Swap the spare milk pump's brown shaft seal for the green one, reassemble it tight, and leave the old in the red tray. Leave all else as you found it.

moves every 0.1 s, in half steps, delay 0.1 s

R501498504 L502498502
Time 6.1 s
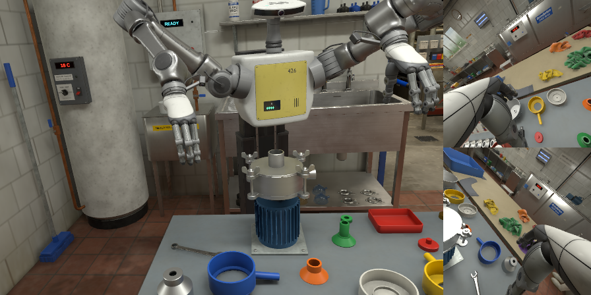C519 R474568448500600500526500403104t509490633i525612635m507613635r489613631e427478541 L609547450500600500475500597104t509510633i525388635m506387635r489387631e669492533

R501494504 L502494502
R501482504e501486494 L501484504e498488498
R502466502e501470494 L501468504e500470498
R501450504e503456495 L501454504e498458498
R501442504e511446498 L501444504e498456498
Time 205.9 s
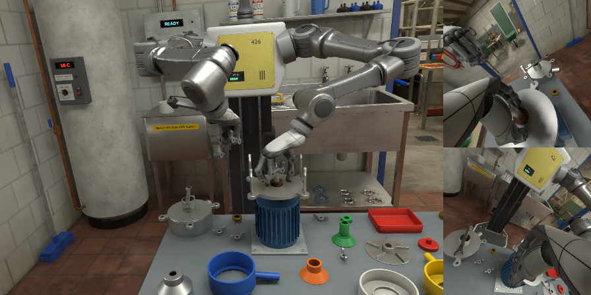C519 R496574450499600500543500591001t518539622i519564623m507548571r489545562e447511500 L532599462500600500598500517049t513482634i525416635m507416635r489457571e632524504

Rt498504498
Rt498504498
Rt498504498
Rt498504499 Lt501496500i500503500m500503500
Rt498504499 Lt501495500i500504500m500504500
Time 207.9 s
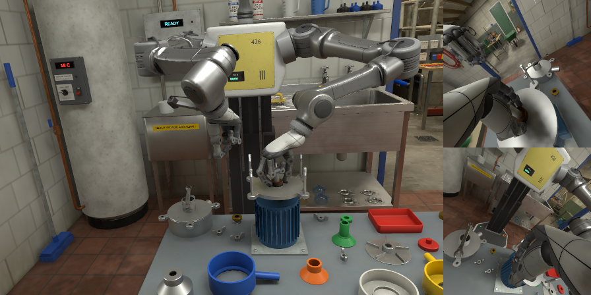C519 R496574450499600500542500591001t518539622i519564623m507548571r489545562e447511500 L533599462501600500598499517031t515471635i526424635m507424635r489457571e632524504

Rt498504499 Lt502482495i499509498m499508497r500500499
Rt498504498 Lt504467487i498517495m499516494r500500497
Rt498504498 Lt505457480i497522493m499521492
Rt498504498 L498502504t505458480r500500497
Rt498504499 L496498504500496500500t505458480i497521493r500500497
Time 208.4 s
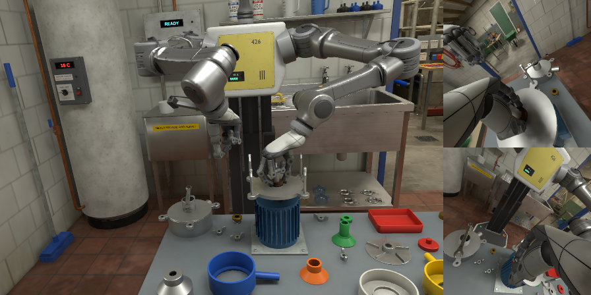C519 R496574450499600500542500591001t518539622i519564623m507548571r489545562e447511500 L533600462501600500598499517026t515468634i526426635m506426634r489457569e632525504

Rt498504499 L496494502500488500500t505459480r500500497
Rt498504499 L496488502500482500500t505459480r500500497
Rt498504499 L496482504500480500500t505459480m500521491r500499497
Rt498504499 L496478504498480502500t504459480r500499497
Rt498504499 L496474504498482502500t504459480m499521491r500499497
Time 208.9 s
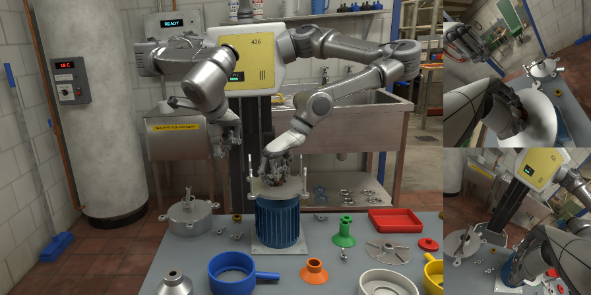C519 R496574450499600500542500591001t518539622i519564623m507548571r489545562e447511500 L533599462501600500596499528025t516468634i526427635m507425635r489456564e634526505

Rt498504499 L498470502498482500500t504459480r500499498
Rt498504498 L496472502500486500500t504459480
Rt498504498 L496474502500490500500t504459480r500498499
Rt498504498 L496480502500494500500t504459480
Rt498504499 Lt504459480
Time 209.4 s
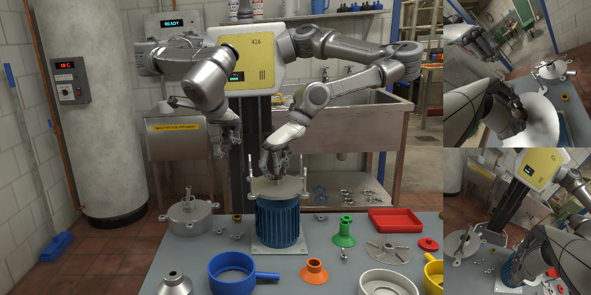C519 R496574450499600500543500591001t518539622i519564623m507548571r489545562e447511500 L533593462500600500591500541025t516468634i526427635m506426635r489454561e635527507

Rt498504499 Lt504459480
Rt498504499 Lt504459480
Rt498504499 Lt504459480
Rt498504499 L498490502t503464485i497518495m500518493
Rt498504499 L498482502t502468487i498516495m500516494
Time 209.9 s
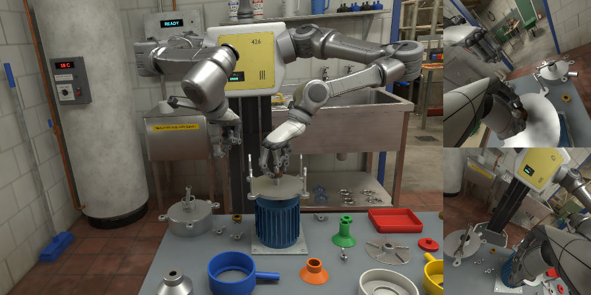C519 R496574450499600500542500591001t518539622i519564623m507548571r489545562e447511500 L533592462500600500591500542025t516468634i526427635m506426635r489453560e636527507

Rt498504499 L496470504t501471489i498515496m500514495
Rt498504498 L496456504t501473490i498514496
Rt498504498 L500446504t500475491i498513496m500513495
Rt498504498 L506440503t500476492i498512497m500512496
Rt498504499 L525450506500502498500t500477492
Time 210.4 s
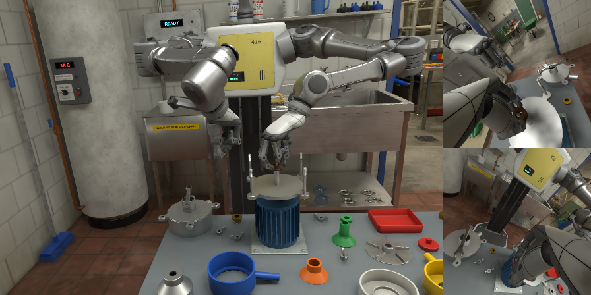C519 R496574450499600500542500591001t518539622i519564623m507548571r489545562e447511500 L532585462500600500591500542026t515468634i526427635m506425635r489453560e636522507

Rt498504499 L545466508500504498500t500477492i498511497e528462517
Rt498504499 L567486510500506500500t500478492m500511496e543464532
Rt498504499 L585504510500506500500t499478493
Rt498504499 L596522513502508500500t499478493
Rt498504499 L602534514502508500500t499478493
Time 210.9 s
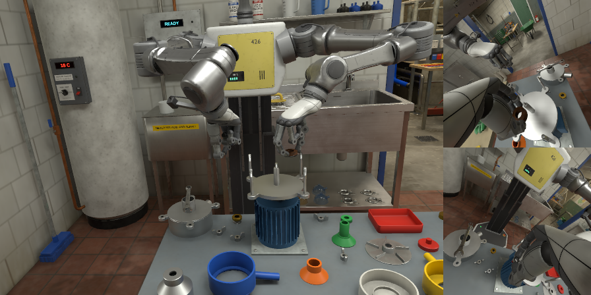C519 R496574450499600500543500591001t518539622i519564623m507548571r489545562e447511500 L546578464500600499592500539026t515468634i526426635m506425635r489453560e646513514

Rt498504499 L604542514500508500500t499478493
Rt498504498 L602548512500508500500t499478493i498510497
Rt498504498 L602552512502508498500t499478493
Rt498504498 L602556512502508498500t499478493
Rt498504499 L602558512500508498500t499478493
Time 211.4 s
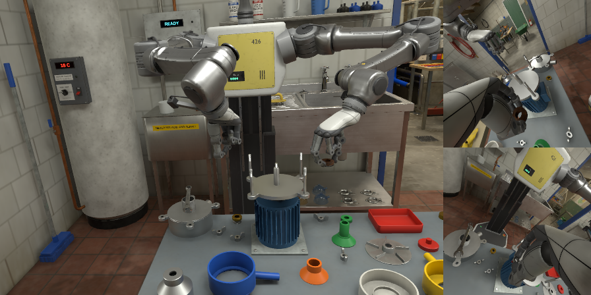C519 R496574450499600500543500591001t518539622i519564623m507548571r489545562e447511500 L572589467500600500595500532026t515469634i526426635m506426635r489453560e659510528

Rt498504499 L600560513500510500500t499479493e519506528
Rt498504499 L600562515500510500500t498479493
Rt498504499 L598564513500508498500t498479493
Rt498504499 L596566513500508498500t498479493
Rt498504499 L593568511500508498500t498479493
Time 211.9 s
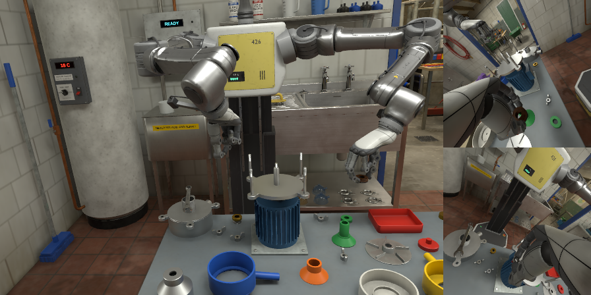C519 R496574450499600500543500591001t518539622i519564623m507548571r489545562e447511500 L599606470500600500597500525027t515469634i526426635m506426635r489453560e665512538

Rt498504499 L590574512500508498500t498479493
Rt498504498 L583578510500508498500t498479493
Rt498504498 L569576509500506498500t498479493e491554495
Rt498504498 L549568507500504498500t498479493e487550487
Rt498504499 L527552505t498479493e487542487
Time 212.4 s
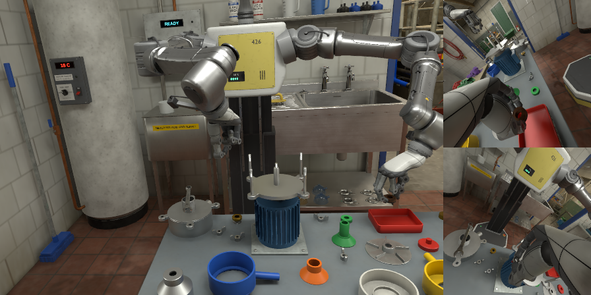C519 R496574450499600500543500591001t518539622i519564623m507548571r489545562e447511500 L621625472500600500598500518027t515469634i526426635m506426635r489453560e666523541

Rt498504499 L510530503t498479493e489530487
Rt498504499 L502512502t497479493e493516493
Rt498504499 L498500502t497479493e495510494
Rt498504499 Lt497479493m501510496e495506492
Rt498504499 Lt497479493
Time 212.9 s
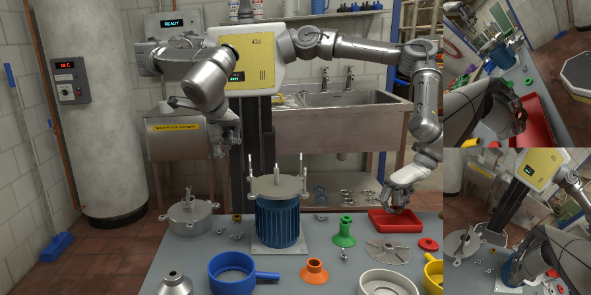C519 R496574450499600500542500591001t518539622i519564623m507548571r489545562e447511500 L625634472500600500598500517027t515469634i526426635m506426635r489453560e665529540

Rt498504499 Lt497479493
Rt498504498 Lt497479493
Rt498504498 Lt497479493
Rt498504498 L498502502t497479493
Rt498504499 L500510502t497479493
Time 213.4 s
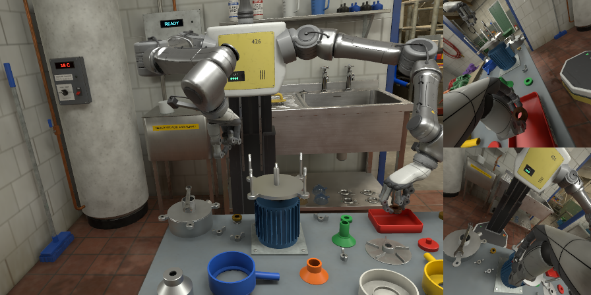C519 R496574450499600500542500591001t518539622i519564623m507548571r489545562e447511500 L625633472500600500598500517027t515469634i526427635m507426635r489453560e665528540

Rt498504499 L500520502t497479493
Rt498504499 L500530502t497479493
Rt498504499 L500534502t497479493
Rt498504499 L498534502t497479493
Rt498504499 L498528502t497479493
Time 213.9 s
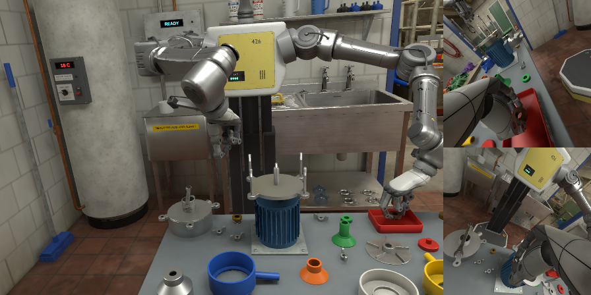C519 R496574450499600500543500591001t518539622i519564623m507548571r489545562e447511500 L625640472500600500598500517027t515469634i526427635m507426635r489453560e663533539

Rt498504499 L498522502t497479493
Rt498504498 L498512502t497479493
Rt498504498 Lt496479493
Rt498504498 Lt496479493
Rt498504499 L498500502t496478493i499510498
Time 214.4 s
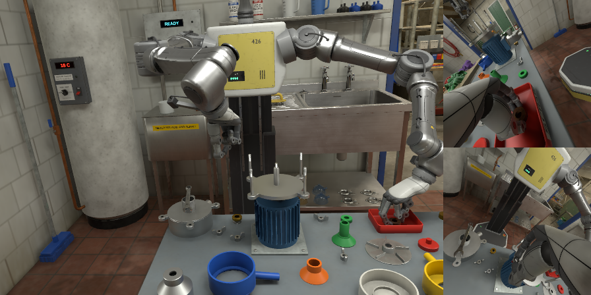C519 R496574450499600500543500591001t518539622i519564623m507548571r489545562e447511500 L625645472501600500598499517027t515469634i526427635m507426635r489453560e661537539

Rt498504499 Lt496478493
Rt498504499 L498504502t498489497i499505499m500505499
Rt498504499 Lt500501500i499500500m500501500
Rt498504499 Li499499500m500499500
Rt498504499
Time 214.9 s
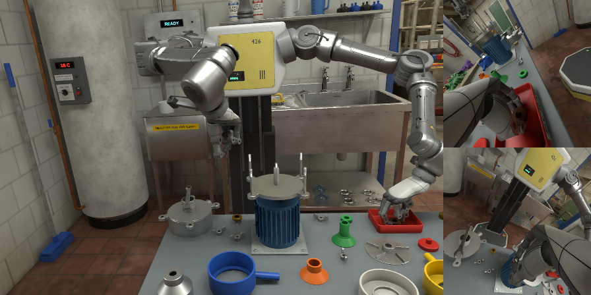C519 R496574451499600500543500591001t518539622i519564623m507548571r489545562e447511500 L625645472501600500598499517028t515470634i526427635m507425635r489453560e661538539

Rt498504499 Lt500501500i500499500m500499500
Rt498504499 Li500498500m500499500
Rt498504498 Lt499506500i500494500m500495500
Rt498504498 Lt498513500i500489500m500490500r500502505
Rt498504498 Lt498514500i500488500m499489500r500503507
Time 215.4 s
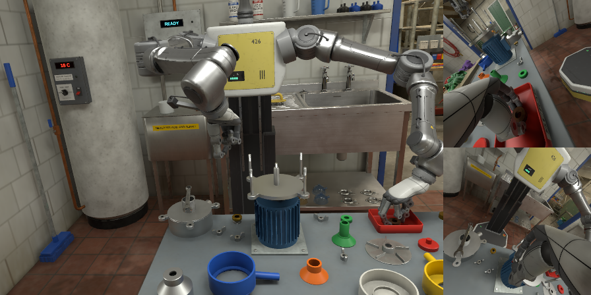C519 R496574451499600500542500591001t518539622i519564623m507548571r489545562e447511500 L625645472501600500598499517031t515471634i526424635m507423635r489453560e661538538

Rt498504499 Lt498513500i500488500m499491500r500503507
Rt498504499 Lt499509500i500491501m499494501r500501506
Rt498504499 Lt500503500i500497501m500498501r500500504
Rt498504499 L498502504500502500500t500497501i500503501m500503501r500500503
Rt498504499 Lt501495501i500504501
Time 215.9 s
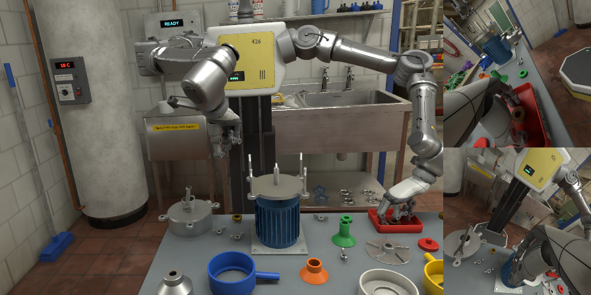C519 R496574451499600500542500591001t518539622i519564623m507548571r489545562e447511500 L626645472500600500598500517058t513487633i526413635m506412635r489457570e661538539

Rt498504499 L498504504i500504500m500504500
Rt498504498 Lt501490499i500504499r500500499
Rt498504498 Lt501481497i499509499m500507499r500500497
Rt498504499 L498504504500500500500t502474495i499512499m500510498
Rt498504499 Lt501479496i499511499m500510498r500500497
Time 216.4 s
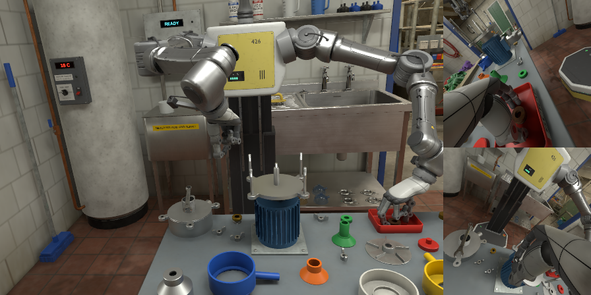C519 R496574451499600500543500591001t518539622i519564623m507548571r489545562e447511500 L626645472500600500599500517044t514478634i525418635m506418635r489457570e661538539

Rt498504499 Lt498512502i501498501m500496501r500500502
Rt498504499 L500498502t497518503i501494501m501495502r500500503
Rt498504499 L500492504t497520502m501494502
Rt498504498 L498476504i501494500m500497500e504482496
Rt498504498 L494456503t499503500i500499500e508468495
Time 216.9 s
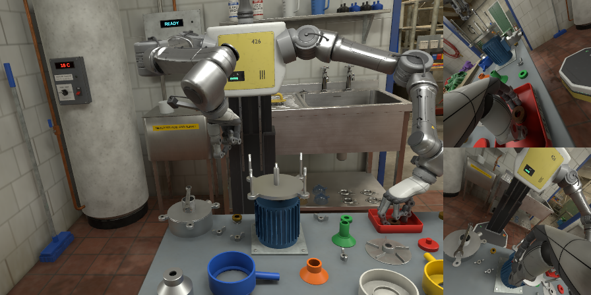C519 R496574450499600500542500591001t518539622i519564623m507548571r489545562e447511500 L625645472500600500599500517048t513482635i526417636m507417636r489457571e661538539

Rt498504498 L480442506t501496500i500501500m500501500
Rt498504499 L457440514m500501500
Rt498504499 L430448523
Rt498504499 L404460527t500498500
Rt498504499 L391480533e492482481
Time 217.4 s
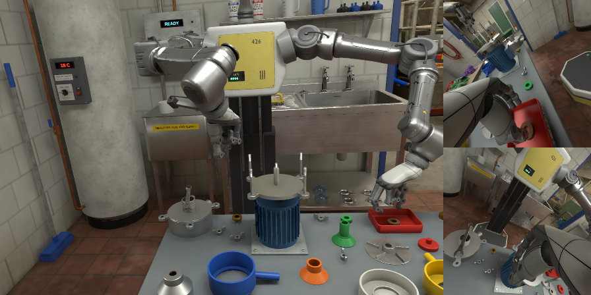C519 R496574451499600500543500591001t518539622i519564623m507548571r489545562e447511500 L618632474500600500599500517049t513482634i526417636m507417635r489457571e665527540

Rt498504499 L389498533e483496469
Rt498504499 L404518529e479514468
Rt498504499 L430534523e477530472
Rt498504498 L459536514
Rt498504498 L483526508
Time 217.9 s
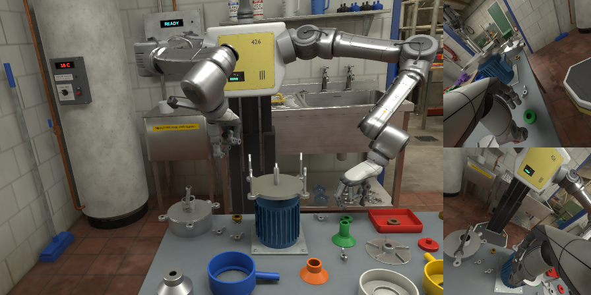C519 R496574450499600500542500591001t518539622i519564623m507548571r489545562e447511500 L593634481501600500599500517048t513481635i526417636m507417635r489457571e661527534

Rt498504498 L496514504
Rt498504499
Rt498504499
Rt498504499
Rt498504499
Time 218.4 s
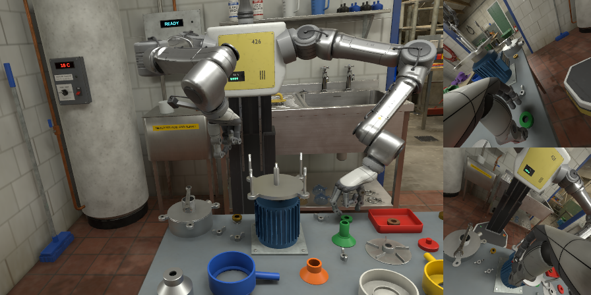C519 R496574450499600500542500591001t518539622i519564623m507548571r489545562e447511500 L592638482500600500599500517048t513481635i526417636m507417635r489457571e660530533

Rt498504499
Rt498504499
Rt498504499 L496502502
Rt498504498 L496512502
Rt498504498 L496522502
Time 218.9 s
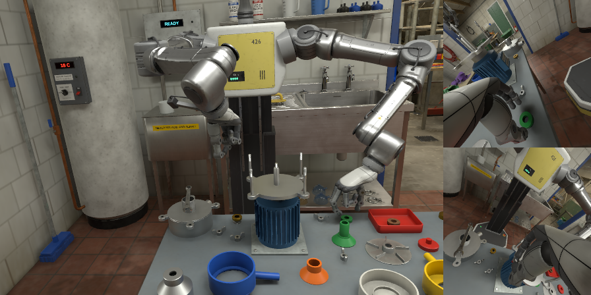C519 R496574450499600500543500591001t518539622i519564623m507548571r489545562e447511500 L591638482500600500599500517048t513481635i526417636m507417635r489457571e660530533

Rt498504498 L498532502
Rt498504499 L498532502
Rt498504499 L498526502
Rt498504499 L498514502
Rt498504499
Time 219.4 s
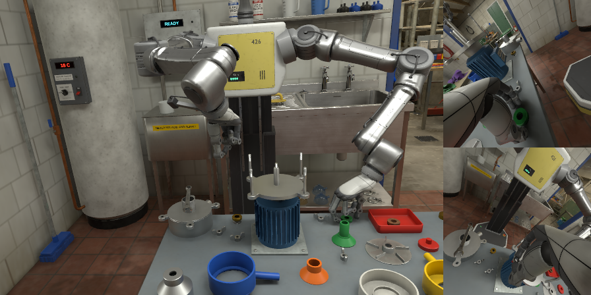C519 R496574450499600500542500591001t518539622i519564623m507548571r489545562e447511500 L591645481500600500599500517048t513481635i526417636m507417635r489457571e658535532

Rt498504499
Rt498504499
Rt498504499 Lt500499499i499500500
Rt498504498 Lt501496500i500504500m500504500
Rt498504498 Lt501495500i500506500m500505500
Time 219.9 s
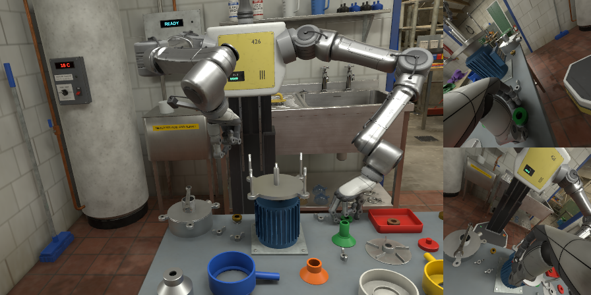C519 R496574450499600500543500591001t518539622i519564623m507548571r489545562e447511500 L591646481500600500599500517048t513482634i526417636m507417635r489457571e658536532

Rt498504498 Lm500505500
Rt498504499 Lt501495500i500506500m500505500
Rt498504499 Lt501495500i500506500m500505500
Rt498504499 Lt501495500i499506500m500505500
Rt498504499 Lt501495500i499507500m500505500
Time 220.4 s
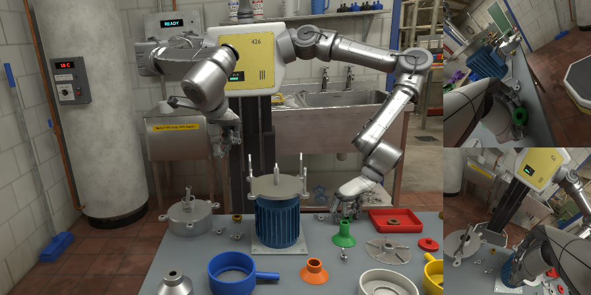C519 R496574451499600500542500591001t518539622i519564623m507548571r489545562e447511500 L591646481500600500599500517037t514477634i526423636m507425635r489457571e658536532

Rt498504499 Lt501494500i500507500m500505500
Rt498504499 Lt501494500i500507500m500505500
Rt498504499 Lt500499500i500503499m500502500
Rt498504498 Lt501490498i499506498m500503499r500500499
Rt498504498 Lt502481495i498510497m500507497r500500497
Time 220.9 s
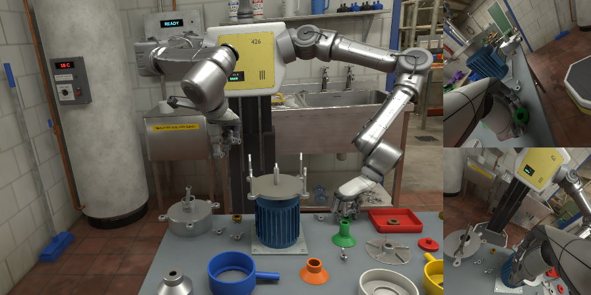C519 R496574450499600500543500591001t518539622i519564623m507548571r489545562e447511500 L591646481500600500599500517028t514474635i526429636m507431636r489457571e658536532

Rt498504498 Lt502475492i498513496m499510495
Rt498504499 Lt502476493i498514496r500500497
Rt498504499 L500500504t502476493i498515496m500511496r500500497
Rt498504499 L500492504t502476493r500500497
Rt498504499 L498476504t502476493m500510497r500500497
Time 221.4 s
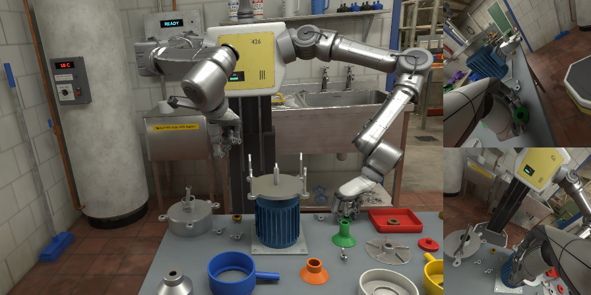C519 R496574450499600500542500591001t518539622i519564623m507548571r489545562e447511500 L591646481500600500599500517025t515471634i526429636m506432635r489457567e658536532

Rt498504499 L498454502t502479494i498513496m499508497r500499497
Rt498504499 L498434502t501483496i498511497m499506498r500499497e512454501
Rt498504499 L496414502t501483495m500506497r500499497e516440504
Rt498504499 L496396502t501481495i498512497m500507497r500499498e517438508
Rt498504498 L494388503t501481495e517432512
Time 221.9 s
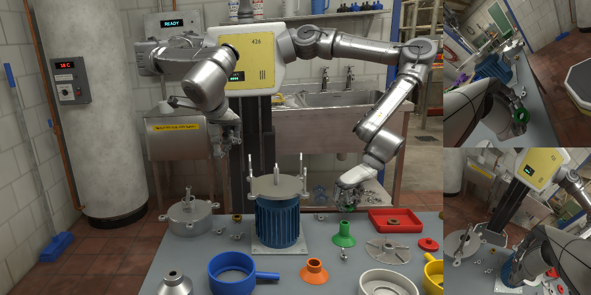C519 R496574450499600500542500591001t518539622i519564623m507548571r489545562e447511500 L591633481500600499599500517025t515472634i526429636m506432635r489456562e661526534

R498498504t498504498 L490384501t502479494i498513496m500508497r500498499
Rt498504498 L484382498t502477493i497514495m500509496
Rt498504499 L476384496t502476492
Rt498504499 L467386493t502475492
Rt498504499 L457392490t502476493
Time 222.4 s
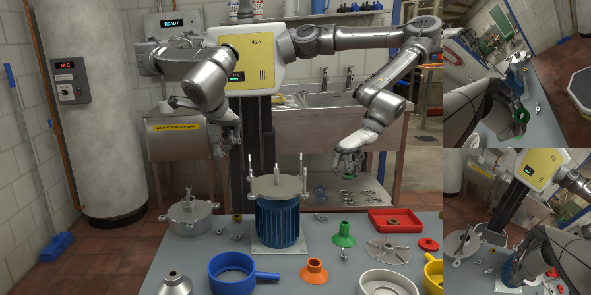C519 R496574451499600500543500591001t518539622i519564623m507548571r489545562e447511500 L589604481500600499599500517025t515472634i526429636m507432635r489453560e665509538

Rt498504499 L446398483t502476493i498515496
Rt498504499 L434408480t502476493e479474466
Rt498504499 L421418477t501483496i498511497m500506498e467482449
Rt498504498 L409430475t501483496e460492440
Rt498504498 L401444471t501482496e451502430
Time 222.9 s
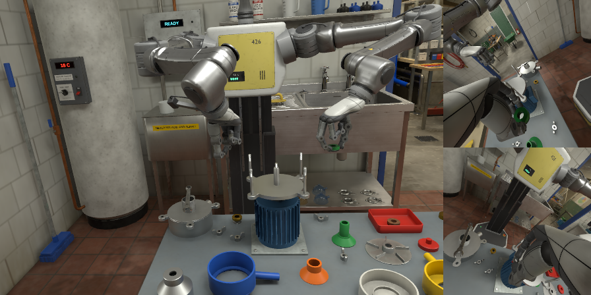C519 R496574450499600500542500591001t518539622i519564623m507548571r489545562e447511500 L574579476500600500599500517025t515472634i526429636m507432635r489453560e662501533

Rt498504499 L397462470t501482495e440510423
Rt498504499 L392476468t501482495
Rt498504499 L390496468t501481495i498512497
Rt498504499 L390514468t501479494i498513496m500508497
Rt498504499 L405532473t502476493i498514496
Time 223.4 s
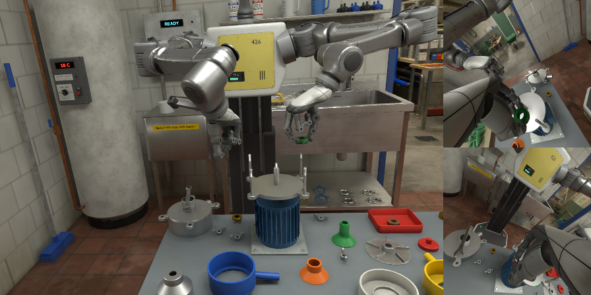C519 R496574450499600500542500591001t518539622i519564623m507548571r489545562e447511500 L548571468501600500599499517025t515472634i526429636m507432635r489453560e647503514

Rt498504499 L426544481t502475492i498515495m500509496
Rt498504498 L455544490t502476492
Rt498504498 L480532498t501476492e479522486
Rt498504498 L494518501t501476493e491512495
Rt498504499 Lt501483496i498511497m499506498e494504497
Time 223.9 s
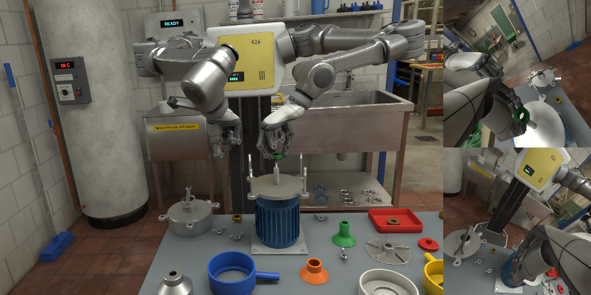C519 R496574450499600500542500591001t518539622i519564623m507548571r489545562e447511500 L532580462501600500599499517025t515472634i527429636m507432635r489453560e634511504

Rt498504499 Lt501483496
Rt498504499 Lt501482495
Rt498504499 Lt501482495
Rt498504499 Lt501482495
Rt498504499 Lt501482496
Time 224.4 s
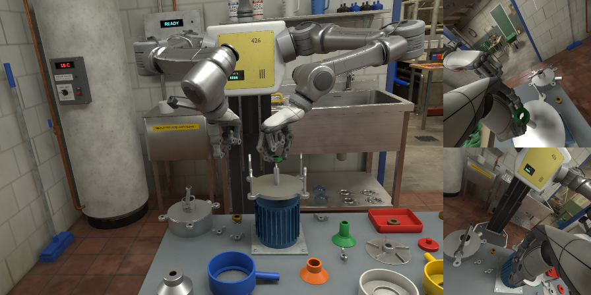C519 R496574450499600500543500591001t518539622i519564623m507548571r489545562e447511500 L532581462500600500599500517025t515472634i527429636m506432635r489453560e633512504

Rt498504498 Lt502474492i497515495m500510496
Rt498504498 L498500502t503468489i497518494m500513495
Rt498504498 L498504500t503467488i497519493m500513494
Rt498504499 L500510498t503466488
Rt498504499 L500516498500498500500t503467488i496519493m499513494
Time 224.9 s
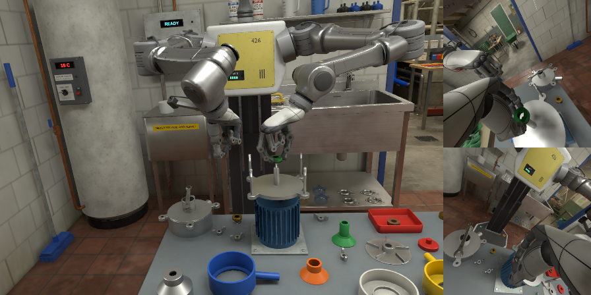C519 R496574450499600500543500591001t518539622i519564623m507548571r489545562e447511500 L532582462500600500599500517024t515472634i527430636m507433635r489453560e633512504

Rt498504499 L498522500500496500500t503466488i496519494
Rt498504499 L498528502500486500500t503466488
Rt498504499 L500530504500470500500t503466488
Rt498504499 L500532504500454500500t503465487i497521493m500514494
Rt498504499 L501538506500444500500t504461484i496523492m500516493
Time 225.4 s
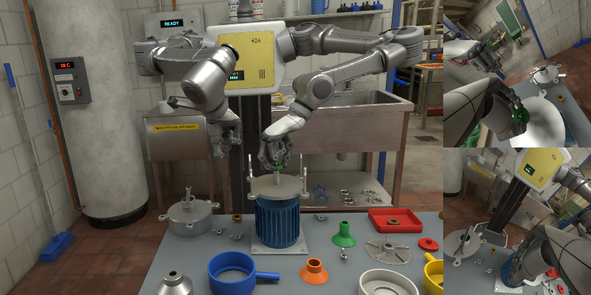C519 R496574450499600500542500591001t518539622i519564623m507548571r489545562e447511500 L532588461500600500596500527024t515471634i526430636m506433635r489453560e634517504

Rt498504498 L501546506500438500500t505457481i496525491m499518492
Rt498504498 L501552506500436500500t506455479m498520490
Rt498504498 L501552506500440500500t506455479i495525490
Rt498504499 L499550506500450500500t506456479
Rt498504499 L498542504500464498500t506456479m502517491
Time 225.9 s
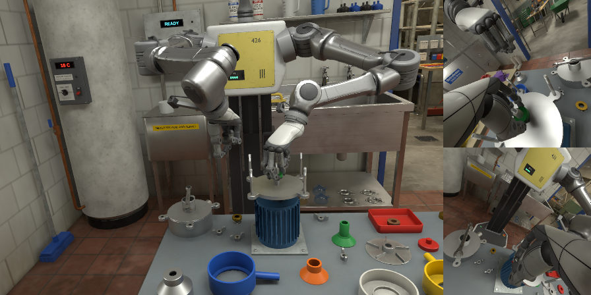C519 R496574451499600500543500591001t518539622i519564623m507548571r489545562e448511500 L532595461499600500570501571022t515471634i528430636m503435634r489453560e634535509

Rt498504499 L498532504t506456479
Rt498504499 L496524504500494498500t506456480
Rt498504499 Lt506456480
Rt498504499 Lt506456480
Rt498504499 Lt506456479
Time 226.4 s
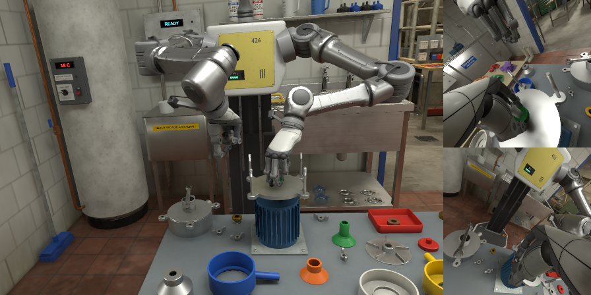C519 R496574451499600500542500591001t518539622i519564623m507548571r489545562e448511500 L533599461500600499558501582022t515471634i525429636m504435634r489453560e632543510

Rt498504498 Lt506456479
Rt498504498 L496514504502500500500t502476493i499513496m501509496
Rt498504498 Lt500500501i500501500m500501500
Rt498504499 Lt500501500i500499500m500499500
Rt498504499
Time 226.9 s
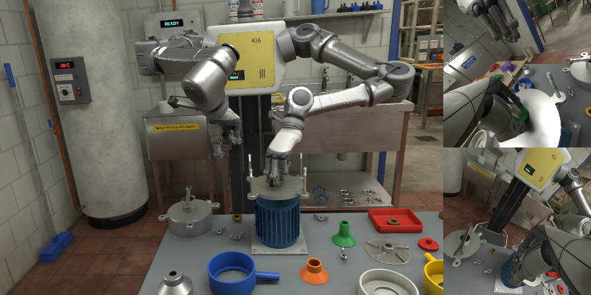C519 R496574451499600500542500591001t518539622i519564623m507548571r489545562e448511500 L533599461499600499557501582024t515472634i526429636m505435634r489453560e632543510

Rt498504499 Lt500500499i499498500m500499500
Rt498504499 Lm500499500
Rt498504499 Lt500503500i500494500m500495500
Rt498504499 Lt499505500i501490500m501488500r500502505
Rt498504499 Li501488500m502488501r500503507
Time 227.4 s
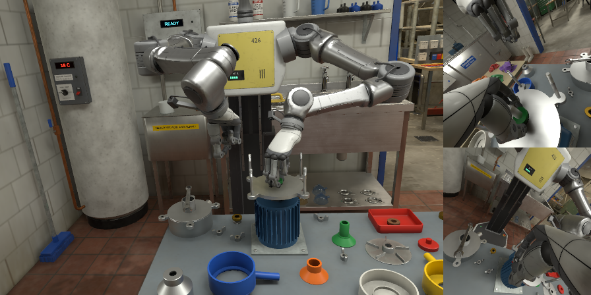C519 R496574451499600500543500591001t518539622i519564623m507548571r489545562e447511500 L532599461499600499558501582028t514475634i524428635m504432634r489453560e632543510

Rt498504498 Lt499505501i501490500m502493501r500503507
Rt498504498 Li501492500r500501506
Rt498504498
Rt498504499 L500506504t500502501i500502501r500500503
Rt498504499 L501498506
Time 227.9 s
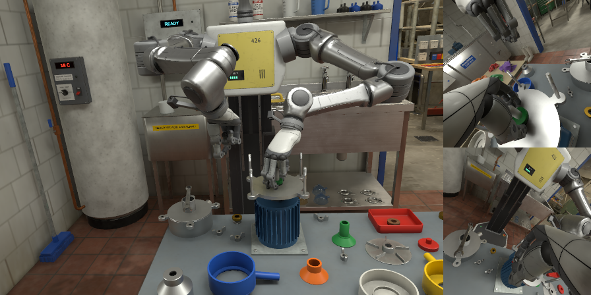C519 R496574451499600500542500591001t518539622i519564623m507548571r489545562e447511500 L532600461500600500558500582041t514476634i526415635m506421635r489457570e632543510

Rt498504499 L501486506i500505500
Rt498504499 L501468508t500499500i500501500
Rt498504499 L499460506t500499500i500503500
Rt498504499 L499466508
Rt498504499 L497478506
